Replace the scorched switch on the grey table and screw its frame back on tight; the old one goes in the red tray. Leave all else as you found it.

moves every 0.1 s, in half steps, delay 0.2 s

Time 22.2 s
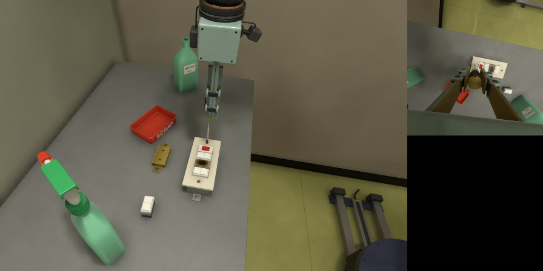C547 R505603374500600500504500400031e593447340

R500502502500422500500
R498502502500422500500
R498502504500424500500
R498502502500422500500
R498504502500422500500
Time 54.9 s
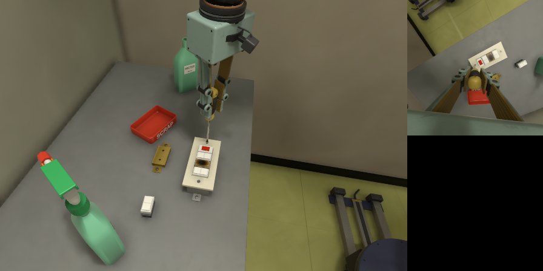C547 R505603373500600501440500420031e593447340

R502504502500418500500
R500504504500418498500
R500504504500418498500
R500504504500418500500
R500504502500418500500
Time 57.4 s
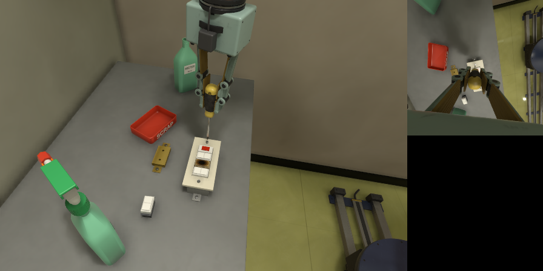C547 R505599375499600500579501438031e594445340

R502492498500576498500
R500494496500576500500
R502494496500578500500
R502492496500578500500
R500494496500578500500
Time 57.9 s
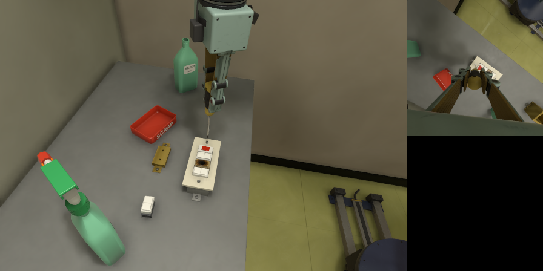C547 R505597374500600501517501401031e595444339

R498492496500578500500
R498492498500578500500
R498494498500578500500
R498494498500578500500
R498494498500578500500
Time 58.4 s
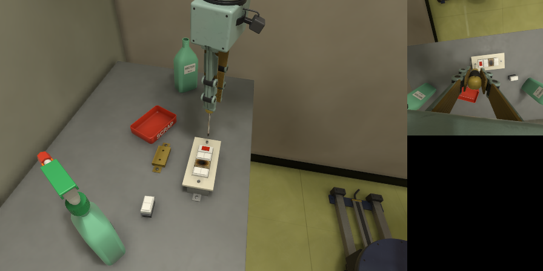C547 R505596373500600501446501416031e595443339

R498494498500578500500
R498498498500578500500
R496500498500578500500
R496500500500578500500
R496500500500578500500
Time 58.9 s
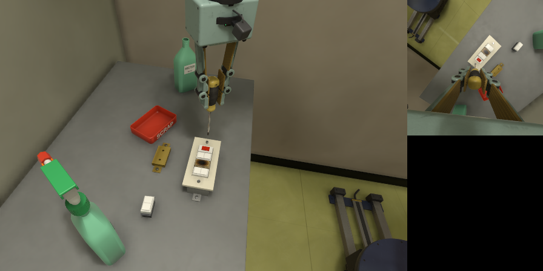C547 R504595373501600500403501475031e595443338

R498500500500578502500
R498500500500580502500
R498498502500580502500
R496500502500578500500
R496500502500578500500
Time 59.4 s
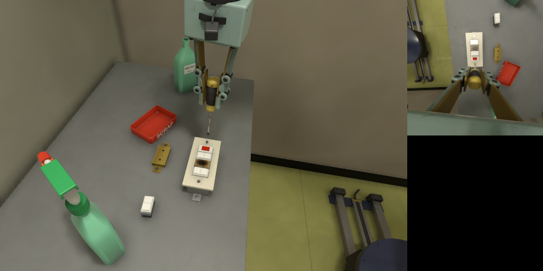C547 R503595373500600500412500548031e595443339

R498500502500580500500
R500498502500580500500
R498500502500578500500
R498500504500578500500
R500500504500576500500
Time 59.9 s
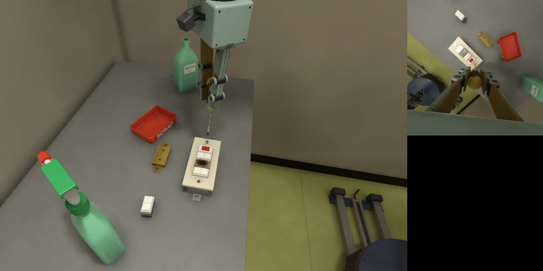C547 R503595373500600500468500595031e594444339

R502498502500562500500
R500500502500544500500
R500500502500524500500
R500500500
hold
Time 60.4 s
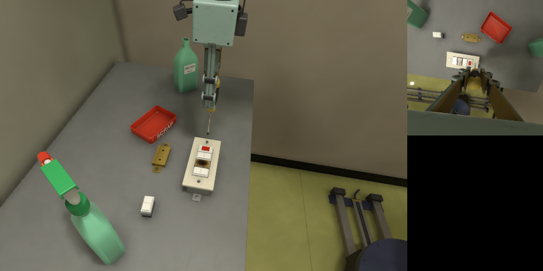C547 R503595374500600499518501598031e594444340

hold
R500512500
R500524500
R500534500500502500500
R502530500
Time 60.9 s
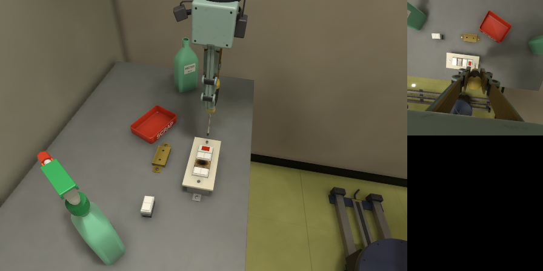C547 R503597374500600499518501598031e593446340

R500522500500498500500
R500516500500492500500
R500508500500472500500
R500504498500448500500
R500504496500430500500
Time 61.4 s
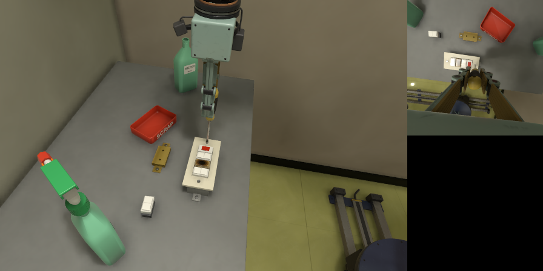C547 R503603374500600499509501600031e592449340

R500504496500422500500
R502504496500418500500
R502504498500416500500
R502504498500416500500
R502504498500416500500
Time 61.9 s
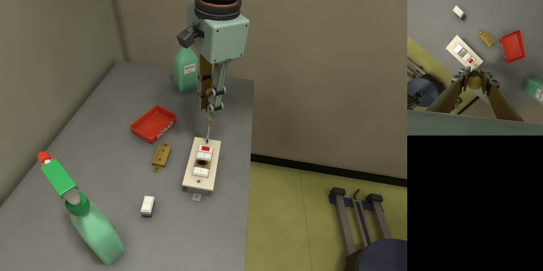C547 R503603373500600500441500581031e592448340

R502504498500416498500
R502504498500418498500
R504504498500418500500
R504504498500416500500
R504504500500416500500
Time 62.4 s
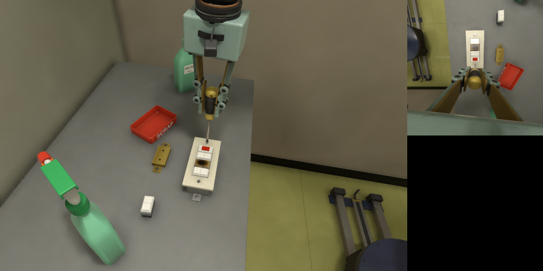C547 R504603373500600500401500516031e592448339

R502504500500418498500
R504504500500418498500
R504504500502418500500
R504504502500418500500
R502504502500418498500
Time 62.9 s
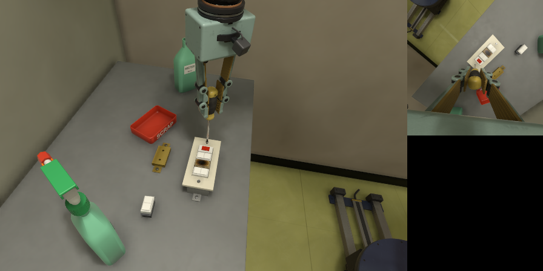C547 R505603373500600501419500442031e593446339

R500504504500418498500
R502504502502418500500
R502504502502418500500
R500504502502418498500
R500504504500418498500
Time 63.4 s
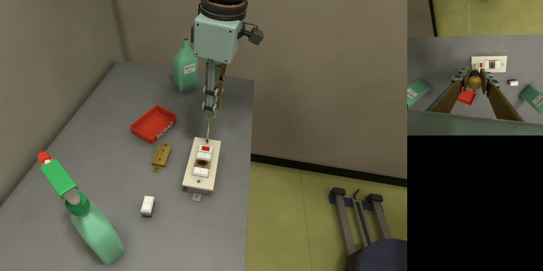C547 R505603374499600500483500401031e593446340

R500504504500420500500
R500504504500420500500
R498504502502418500500
R496504502502418498500
R498504502502418500500
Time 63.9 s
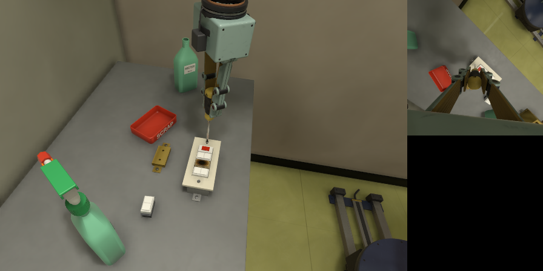C547 R505603374499600500556500417031e593447341

R500504502500420502500
R498504502500422500500
R496504502500436498500
R498504500502454500500
R502504500500474502500
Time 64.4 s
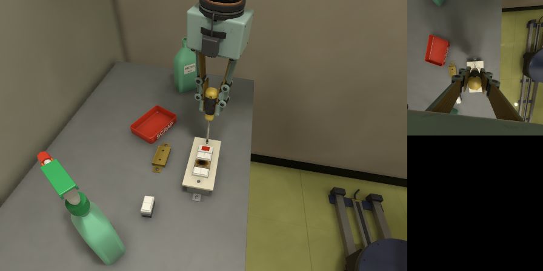C547 R504603375500600500597500474031e592448341

hold
hold
hold
R500498500
R500494500500504500500
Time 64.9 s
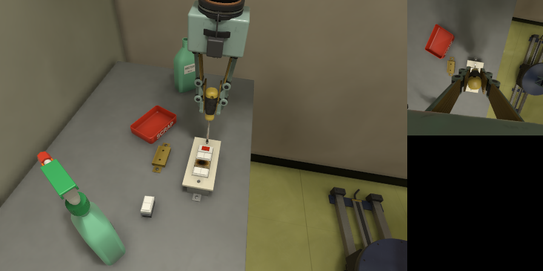C547 R504603375499600500599501486031e593447341

R500488500500514500500
R502484500500530500500
R502486500500552500500
R502490500500568500500
R502492498500576500500
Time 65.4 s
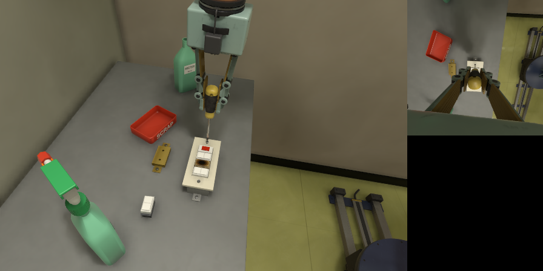C547 R504600375499600500593501464031e594446341

R502492498500578500500
R502494498500576500500
R502494496500576498500
R500492496500578498500
R500492496500578500500
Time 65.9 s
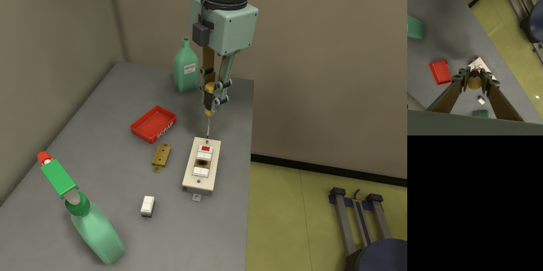C547 R505598374499600501545501411031e595444340

R500494498500576500500
R500494498500576500500
R500494496500578500500
R500492496500578500500
R498492498500578500500
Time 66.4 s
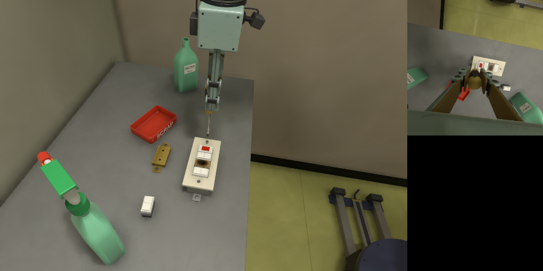C547 R505596374500600501474501404031e595443339

R498492498500578500500
R498494498500578500500
R498496498500578500500
R498498498500580500500
R498500498500578500500
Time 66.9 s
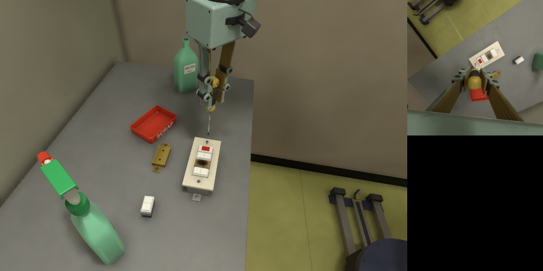C547 R504595373501600501415501447031e595443338

R496500498500578502500
R496500500500578502500
R498498500500580500500
R498500502500580500500
R496500502500578500500
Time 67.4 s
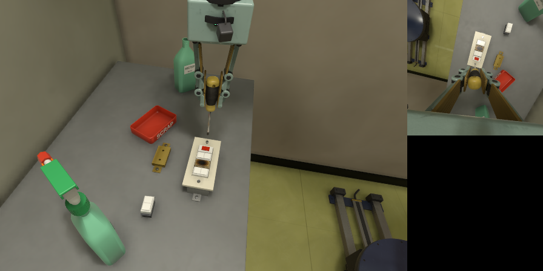C547 R504594373501600500402501519031e595443338

R496500502500578500500
R496500502500580500500
R498500502500580500500
R500500502500580502500
R500498502500580502500
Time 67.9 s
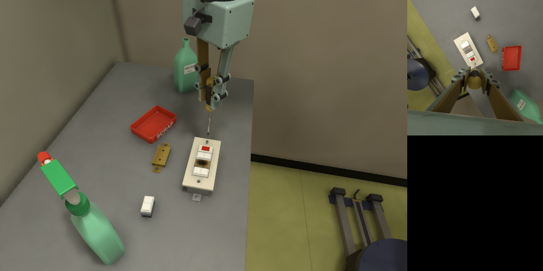C547 R503595373501600500441501581031e594444339

R500498502500580500500
R500500504500576500500
R500502504500562500500
R500500502500544500500
R500498500500522500500
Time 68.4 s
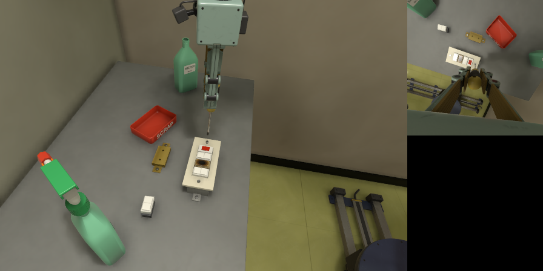C547 R503595374500600499508501600031e594444340

hold
R500500500500502500500
hold
hold
R500510500
